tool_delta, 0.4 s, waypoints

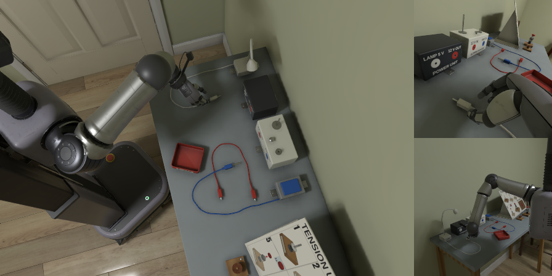R -50 1114 524, 53 82 22, 38 0 -93, 13, tips 13 21 104, 13 57 105, 5 37 62, -8 34 55. Base. Camera 1154, -4 95 31, 100 4 0

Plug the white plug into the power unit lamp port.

R502505534500500500497t500501501i500500500m500500500r500500501 B500500500
